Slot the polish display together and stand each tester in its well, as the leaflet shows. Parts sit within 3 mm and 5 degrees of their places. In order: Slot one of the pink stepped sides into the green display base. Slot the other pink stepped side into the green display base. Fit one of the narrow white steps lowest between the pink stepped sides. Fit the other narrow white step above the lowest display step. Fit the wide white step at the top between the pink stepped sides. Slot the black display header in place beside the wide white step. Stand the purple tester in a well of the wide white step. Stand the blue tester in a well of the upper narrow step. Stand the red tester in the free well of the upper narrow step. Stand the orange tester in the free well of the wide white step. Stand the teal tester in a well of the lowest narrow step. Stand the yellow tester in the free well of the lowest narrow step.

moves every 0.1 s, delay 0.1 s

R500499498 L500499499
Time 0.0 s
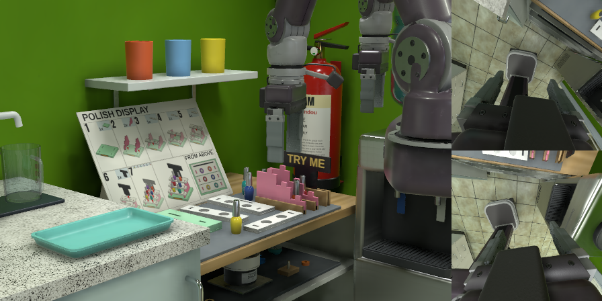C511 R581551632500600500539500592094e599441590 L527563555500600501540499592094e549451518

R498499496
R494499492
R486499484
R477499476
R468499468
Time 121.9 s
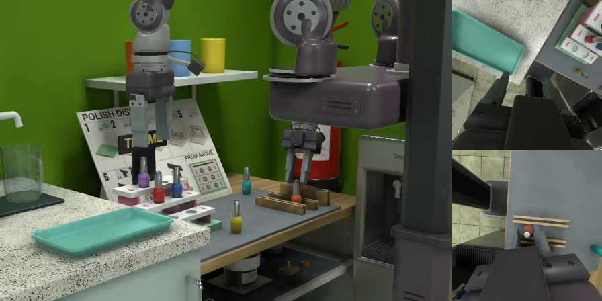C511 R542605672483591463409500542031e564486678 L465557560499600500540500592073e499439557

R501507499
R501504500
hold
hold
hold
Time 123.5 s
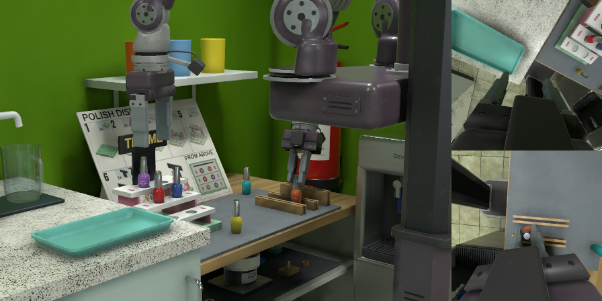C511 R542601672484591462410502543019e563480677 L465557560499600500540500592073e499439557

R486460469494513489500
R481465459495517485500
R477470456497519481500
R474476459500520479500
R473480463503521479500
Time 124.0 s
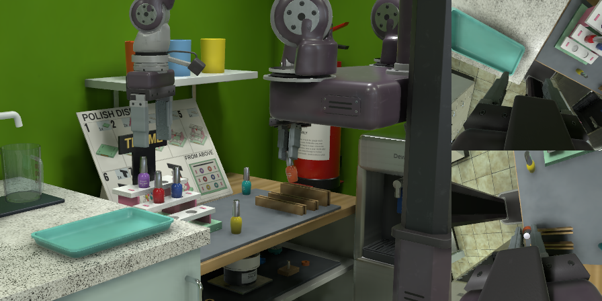C511 R532582652499592460431528567019e552464662 L465557560499600500540500592073e499439557

R471482468508521481500
R469482471512522483500
R466482475515523486500
R462481478516525490500
R458481482517526495500
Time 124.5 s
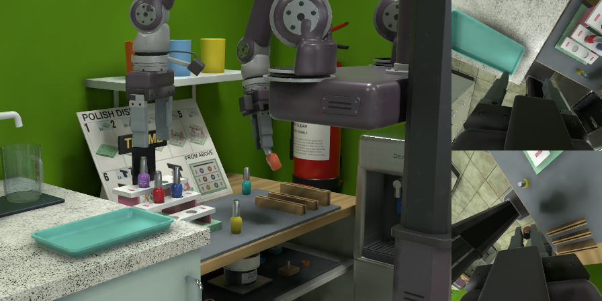C511 R517574639513596477468526591019e539456642 L465557560499600500540500592073e499439557

R455481486518527500500
R452481491518527505500
R449480494517528509500
R448481498514527514500
R448484502512526519500
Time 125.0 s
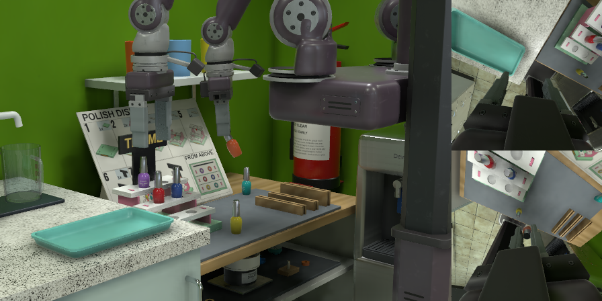C511 R492564633503600504515496599019e536454629 L465557560499600500540500592073e499439557

R447490506509525521500
R447498508508524521500
R451512510506521519500
R459526510504517516500
R473534508502511512500
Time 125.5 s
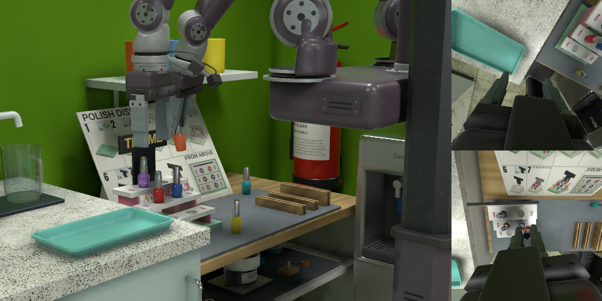C511 R465564636476594522555494583019e529465625 L465557560499600501540500592073e499439557

R487536505501506509500
R497528503500502506500
R501518501
R502508501
hold
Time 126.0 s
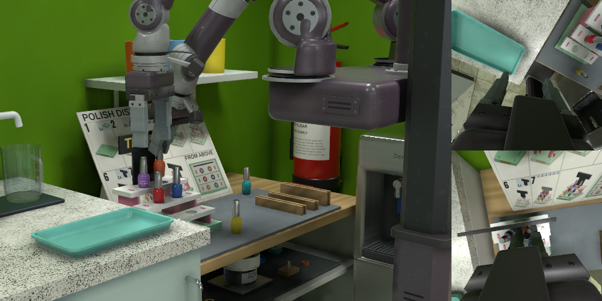C511 R459578637468591526562500578019e526476625 L465557560499600501540500592073e499439557

hold
hold
hold
R502499500500500501500
R502498500
R502494500
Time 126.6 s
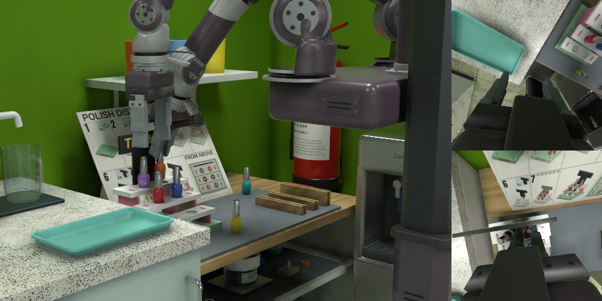C511 R459579638467591526562500578019e526476625 L465557560499600501540500592073e499439557

R502488501
R501479501
R501470500
R502467500
R502470500
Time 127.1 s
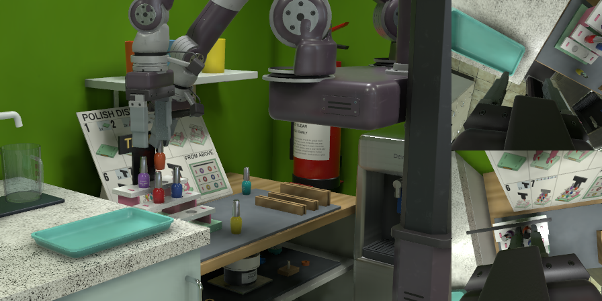C511 R459569638466591526562501579019e529467625 L465557560499600501540500592073e499439557

R503482499
R504495498500501499500
R505511498
R503523499
R503530500
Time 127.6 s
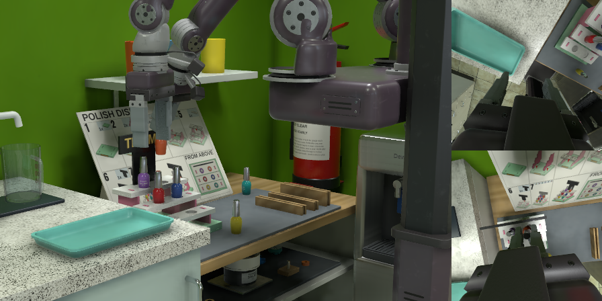C511 R460566637468591526563500578019e529467624 L465557560499600501540500592073e499439557

R502530500
R502523500
R502514500
R502506500
hold
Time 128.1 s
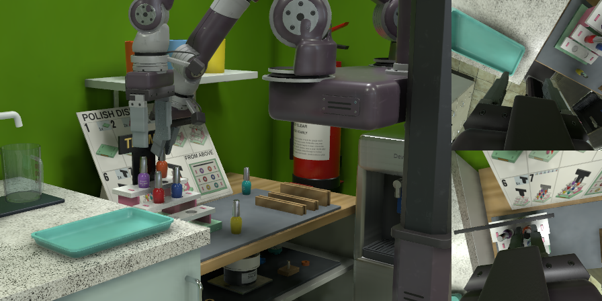C511 R460579637468591526563500578019e527475624 L465557560499600501540500592073e499439557

R501499500
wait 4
R502498500
hold
hold
hold
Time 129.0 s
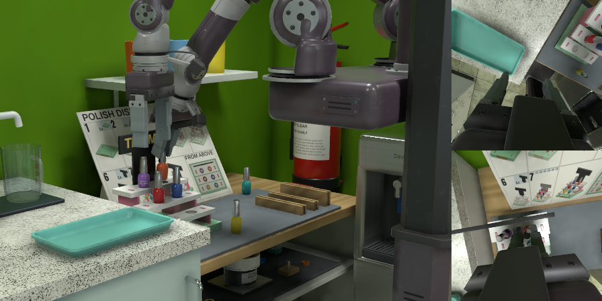C511 R460579637468591526563500578019e527475624 L465557560499600501540500592073e499439557

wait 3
R501500500
R501501500499500500500
R501503500
R501503500
R501504500
R502504500
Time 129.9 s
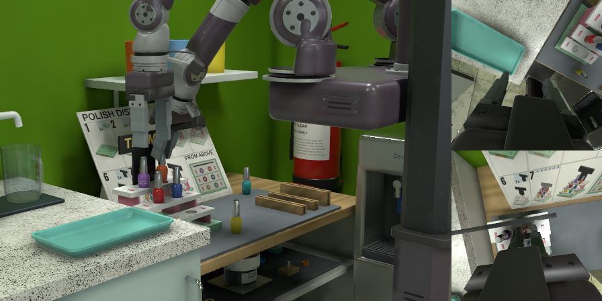C511 R460581637468591525563501578019e526477625 L465557560499600501540500592073e499439557

R502504500
R502503500
hold
R501500500
hold
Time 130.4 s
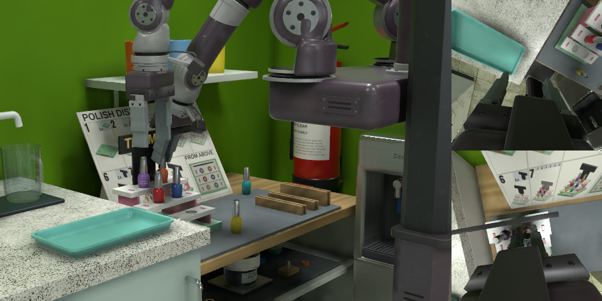C511 R460582637468591525563500578019e526478625 L465557560499600501540500592073e499439557

hold
R501500500500500500510
R501500500500500500508
hold
hold
hold
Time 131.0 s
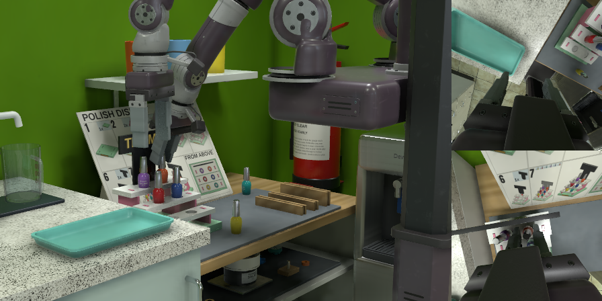C511 R460582637468591525563500578027e526478624 L465557560499600501540500592073e499439557

R502499501
hold
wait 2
R501493500
R501485500
R501472500
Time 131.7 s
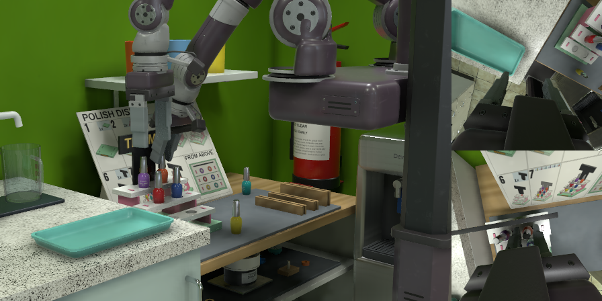C511 R460580637468591525563500578027e526476625 L465557560499600501540500592073e499439557

R503461502
R504450504500500499500
R506445507499500498500
R508451511
R512464517498500498500
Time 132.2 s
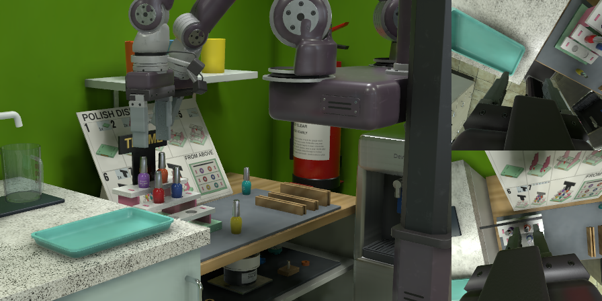C511 R462556640469592524562501578027e533458626 L465557560499600501540500592073e499439557

R517486523498501496500
R522504529497501496500
R527518536496501495500
R532523542496500494503
R534526546496500494500
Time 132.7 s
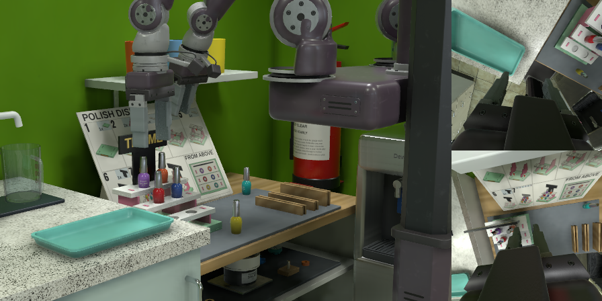C511 R473559656476595519563500578030e536455637 L465557560499600501540500592073e499439557

R535526547495501494500
R535526547495501494500
R536527547496501494500
R536527547496501494500
R536527547496501494500
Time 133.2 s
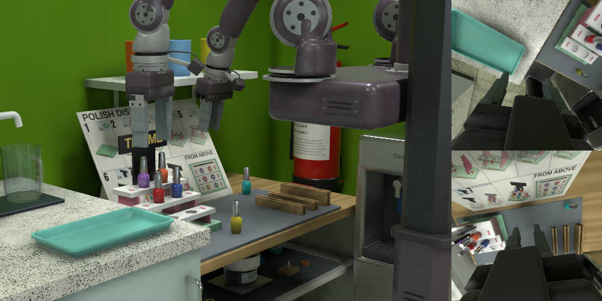C511 R490573681487599510564501577030e537462656 L465557560499600501540500592073e499439557

R535526546496500494500
R535527546496500494500
R534527546496501494500
R532528544496501495500
R526530535497500496500
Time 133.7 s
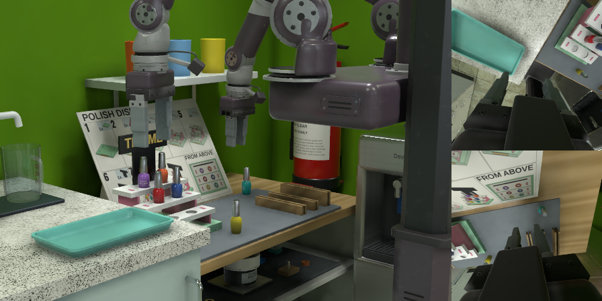C511 R507588705497600501564501577030e542476675 L465557560499600501540500592073e499439557

R519532524498500497500
R509526512
R503517504
R500507501
hold
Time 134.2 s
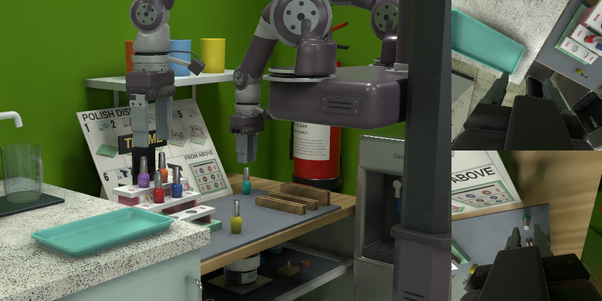C511 R512599712499600499564501576030e543488681 L465557560499600501540500592073e499439557

R501499499
hold
hold
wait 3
R500500499
hold
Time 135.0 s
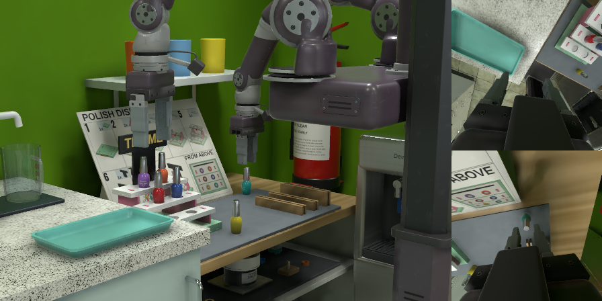C511 R512599712499600500564501577030e543488681 L465557560499600500540500592073e499439557

hold
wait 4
R501503499
R500508499
R500510499
R501509499
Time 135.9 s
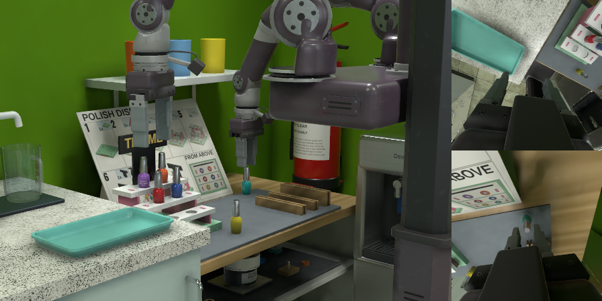C511 R511603711500600499564501577030e543491681 L465557560499600500540500592073e499439557

R501508499
R501509499
R500508500
R500506500
R501504500
